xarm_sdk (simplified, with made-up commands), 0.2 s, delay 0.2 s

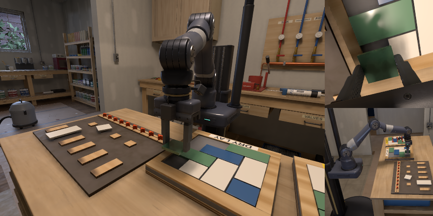R 641 202 84, 0 4 -100, -1 100 4, 54. Base. Camera 968 419 290, -75 -61 -27, -63 77 2
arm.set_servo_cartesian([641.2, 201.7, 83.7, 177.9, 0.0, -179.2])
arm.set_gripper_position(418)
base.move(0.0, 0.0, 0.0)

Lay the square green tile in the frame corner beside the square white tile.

arm.set_servo_cartesian([641.5, 199.4, 83.7, 178.0, 0.0, -179.2])
arm.set_gripper_position(341)
base.move(0.0, -0.1, 0.0)
